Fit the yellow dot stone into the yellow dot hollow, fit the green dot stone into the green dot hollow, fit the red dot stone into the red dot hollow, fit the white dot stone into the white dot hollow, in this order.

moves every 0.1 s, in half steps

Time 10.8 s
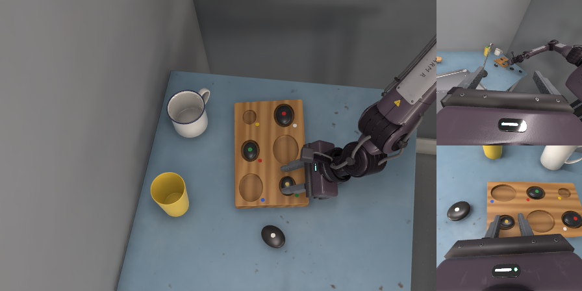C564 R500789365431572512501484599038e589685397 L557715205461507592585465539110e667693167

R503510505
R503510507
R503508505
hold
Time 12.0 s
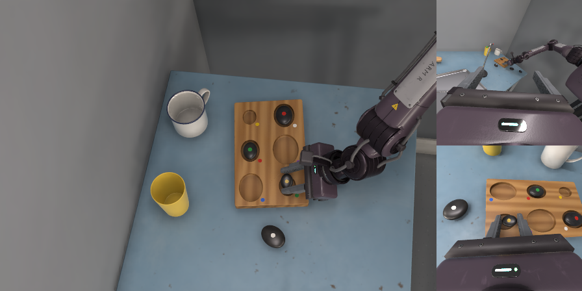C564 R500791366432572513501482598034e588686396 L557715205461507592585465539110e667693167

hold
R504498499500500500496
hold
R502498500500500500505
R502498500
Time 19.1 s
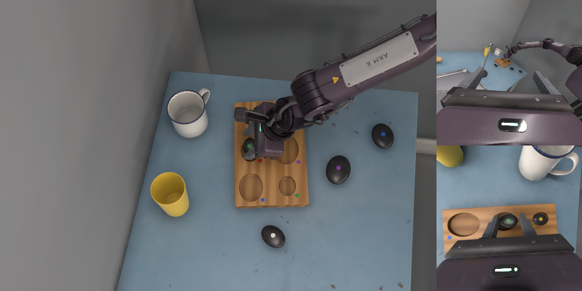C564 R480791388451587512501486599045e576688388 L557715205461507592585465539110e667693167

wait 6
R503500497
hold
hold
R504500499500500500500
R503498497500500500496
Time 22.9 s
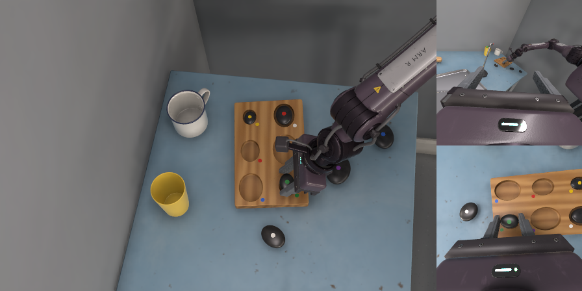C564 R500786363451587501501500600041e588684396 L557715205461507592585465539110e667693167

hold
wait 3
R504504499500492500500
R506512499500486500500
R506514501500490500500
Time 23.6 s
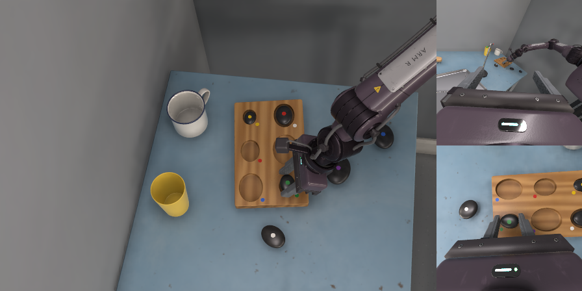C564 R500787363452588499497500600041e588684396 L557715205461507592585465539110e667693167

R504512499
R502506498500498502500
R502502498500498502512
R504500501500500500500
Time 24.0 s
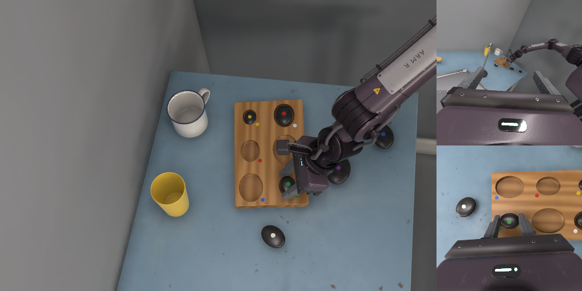C564 R500790363451587497494500600041e587684396 L557715205461507592585465539110e667693167

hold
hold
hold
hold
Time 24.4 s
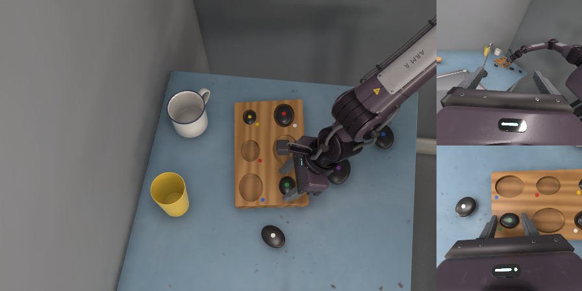C564 R500790363452588497494500600053e587684396 L557715205461507592585465539110e667693167

hold
hold
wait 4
R502486502
R502474511
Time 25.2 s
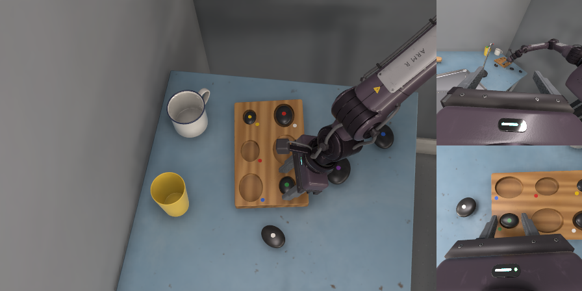C564 R500789364452587497494500600053e587684396 L557715205461507592585465539110e667693167

R503468531502504500500
R502468554502506498500e526498514
R501470578502506498500e528500514
R500476594504508499500e522496511
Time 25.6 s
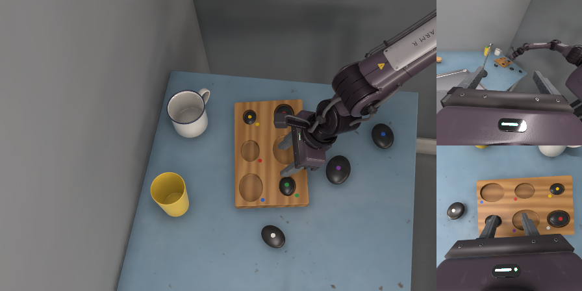C564 R500782377452588501498498600053e594683399 L557715205461507592585465539110e667693167

R499486604505510497500e515494505
R501492605505510497500e507498504
R501498597505508497500e502500500
R502502584504508499500
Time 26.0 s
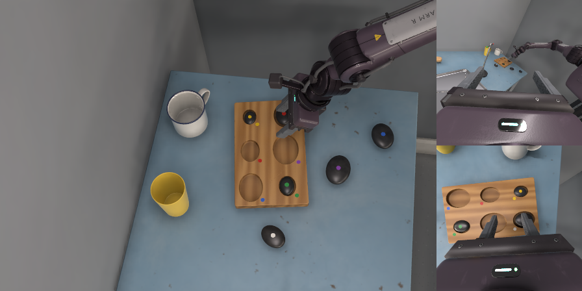C564 R499782399455589507505495600053e597682401 L557715205461507592585465539110e667693167

R502508564504506499500
R501510543
R502508521502502500500
R504506509
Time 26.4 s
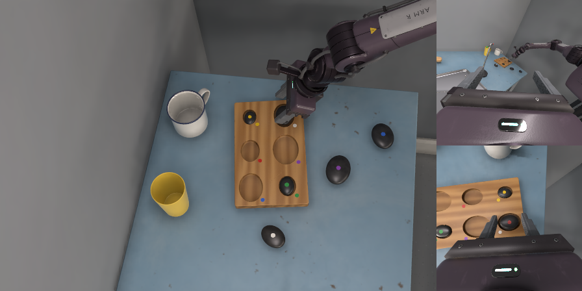C564 R499784407455589510507493599053e595682400 L557715205461507592585465539110e667693167

R503502503
hold
hold
R505508497500494500500
R507518495500486500500
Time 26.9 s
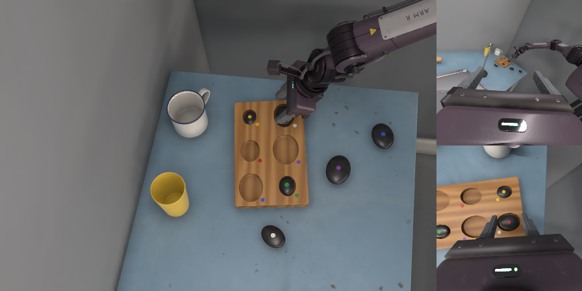C564 R500785408455589509506493600053e595682400 L557715205461507592585465539110e667693167

R507520497
R504514501
R503508505502500500500
R504500511504500501500
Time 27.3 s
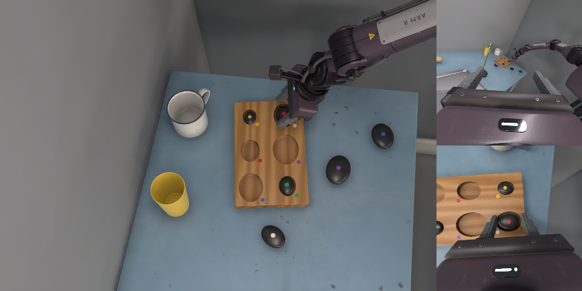C564 R500789408455589508501492600053e593682399 L557715205461507592585465539110e667693167

R503496513504500501500
R504496511504500501500
R503502505504500501500
R503508505
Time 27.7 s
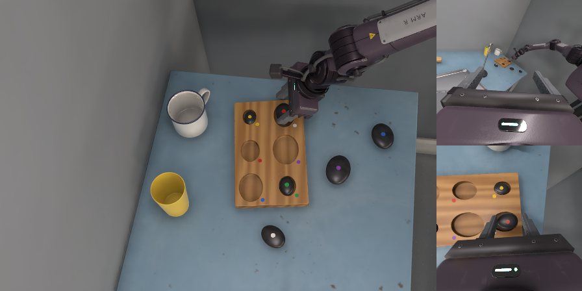C564 R500789410454588510501489599053e593682399 L557715205461507592585465539110e667693167

R502510502
R502508500
R502504500
hold
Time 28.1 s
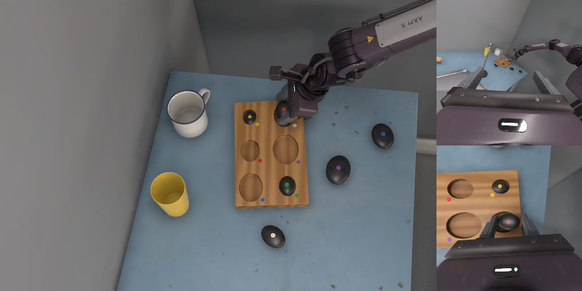C564 R500791410455588510501489599053e592683398 L557715205461507592585465539110e667693167

hold
hold
R503498497504500499496
R503498497506500499500
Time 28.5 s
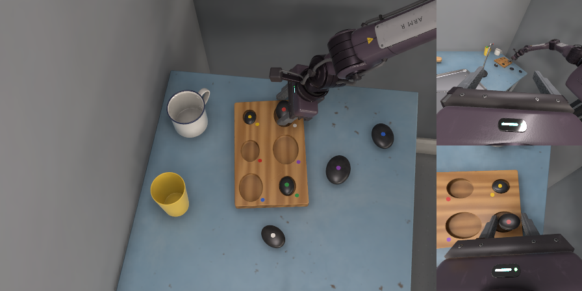C564 R500791410455588512501488599053e591683398 L557715205461507592585465539110e667693167

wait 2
R502498498500500500496
R502498498
R502498498500500500496
hold
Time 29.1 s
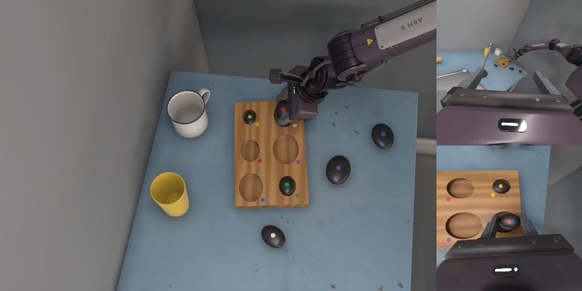C564 R500791410455588513501486599049e591683398 L557715205461507592585465539110e667693167

R502498498500500500505
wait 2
R502488500
R502478498
R496468491
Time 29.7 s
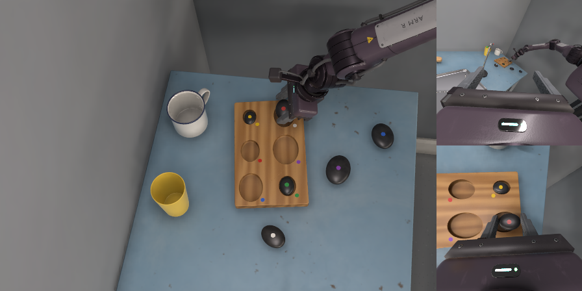C564 R500790410455588513501486599048e592682399 L557715205461507592585465539110e667693167

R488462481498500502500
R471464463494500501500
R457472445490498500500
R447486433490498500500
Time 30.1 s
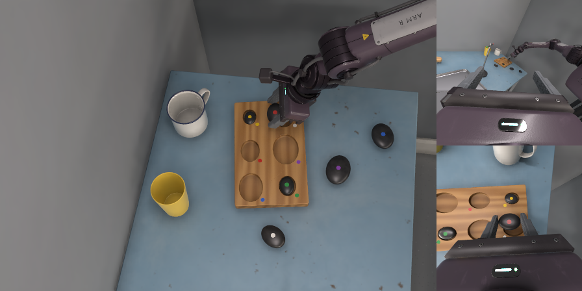C564 R495783404455589510501490599048e591683398 L558715205461507592585465539110e667693167

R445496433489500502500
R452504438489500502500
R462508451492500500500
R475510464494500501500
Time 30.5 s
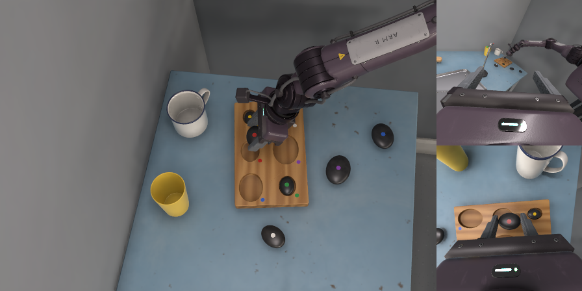C564 R482784389455589502501498600048e581686392 L557715205461507592585465539110e667693167

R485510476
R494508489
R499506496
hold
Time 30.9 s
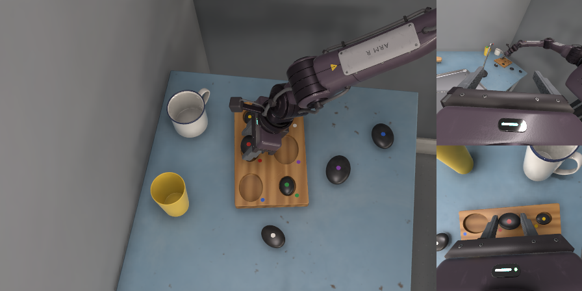C564 R480786386455589501501499600048e578687390 L557715205461507592585465539110e667693167

hold
hold
R504504499500492500500
R505512497500486500500
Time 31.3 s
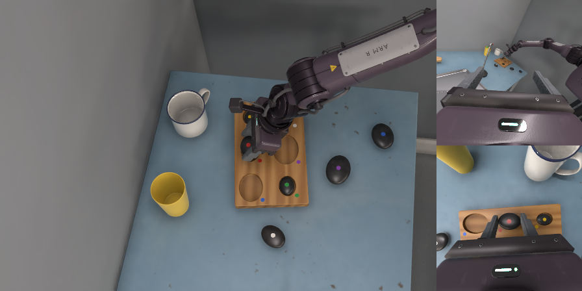C564 R480787386455589500498499600048e578687389 L557715205461507592585465539110e667693167

R505514497500488500500
R504510499
R504506499500498500500
R504504499500498500510
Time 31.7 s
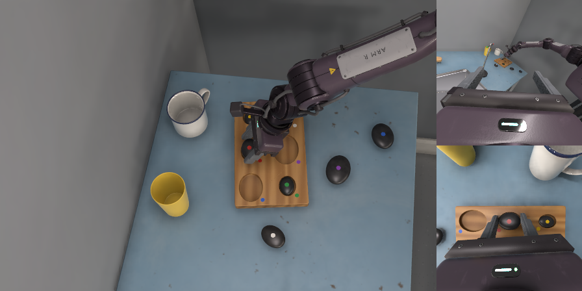C564 R480790385455589497493500600048e577688389 L557715205461507592585465539110e667693167

R502500498500500502509
R502498498
R502498498500500500500
hold
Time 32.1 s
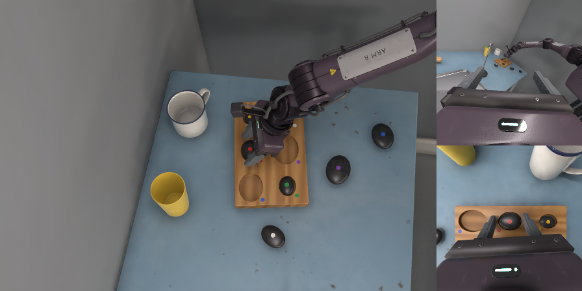C564 R480791385455589497493500600058e577688388 L557715205461507592585465539110e667693167

hold
hold
hold
R505486495500498500506
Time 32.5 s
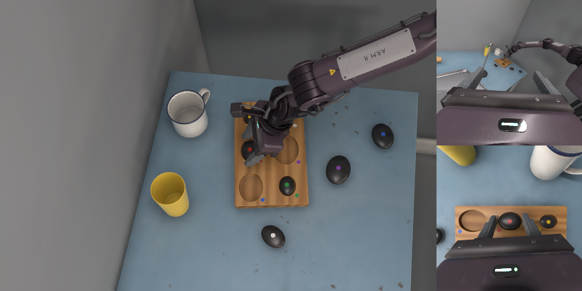C564 R480791385455589497493500600057e576688388 L557715205461507592585465539110e667693167

R507476487500494500500
R509470467500488502500
R516470448500480502500
R518474426500472500500
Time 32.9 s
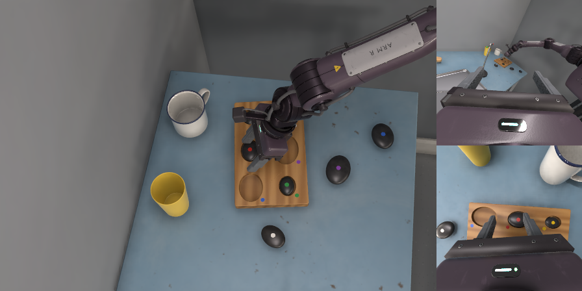C564 R482785378455589492483500599064e580686391 L557715205461507592585465539110e667693167

R521482415500466500500
R522488409500464502500
R524494409500464502500
R524500409498464500500
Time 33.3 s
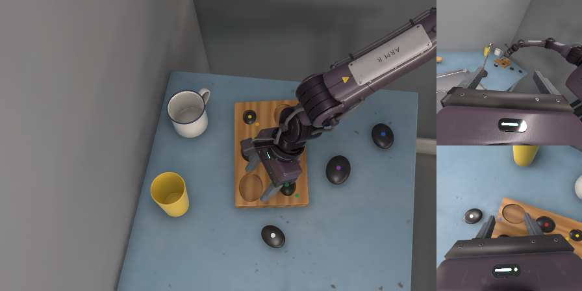C564 R486783359457588481458499591063e580686391 L557715205461507592585465539110e667693167

R524502409498464500500
R521506413500466502500
R521508423500470502500
R517510440498476500500
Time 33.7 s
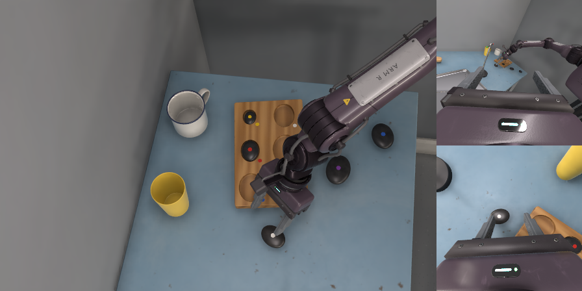C564 R490785340463588470436499577063e577687389 L557715205461507592585465539110e667693167

R513510460498484500500
R509510477500492500500
R506506491
R503502497
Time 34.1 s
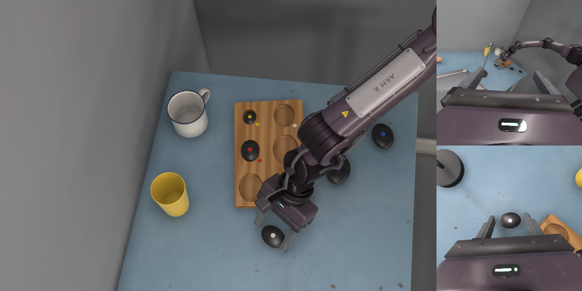C564 R492787334466588467430500572063e575688387 L557715205461507592585465539110e667693167

hold
hold
hold
R502512500500496500500
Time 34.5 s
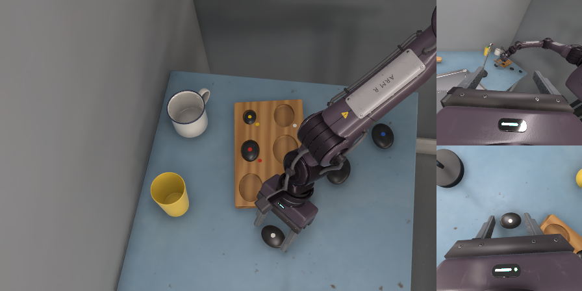C564 R492787334466588467430500572063e575688387 L557715205461507592585465539110e667693167

R502526500
R502528500500498500500
R502520500500498502500
R502510500
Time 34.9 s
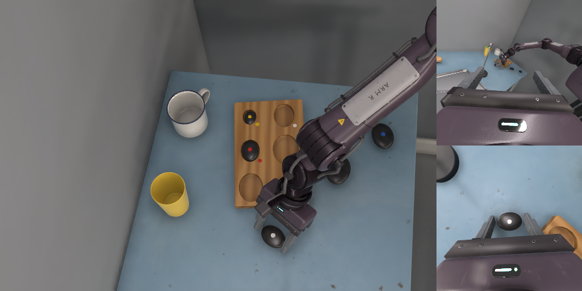C564 R491793334467588466429500570063e573690385 L557715205461507592585465539110e667693167

R504504501
hold
hold
R502498498500500500496
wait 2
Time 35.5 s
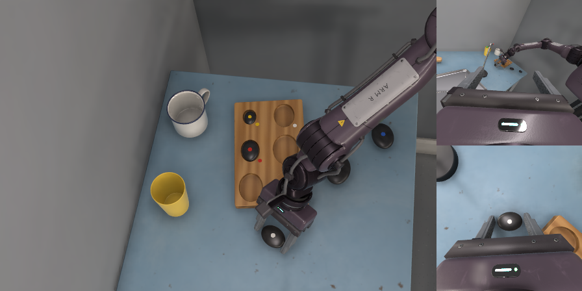C564 R491794334467588466429500570063e572690385 L557715205461507592585465539110e667693167

R502498500
hold
R502498500500500500496
hold
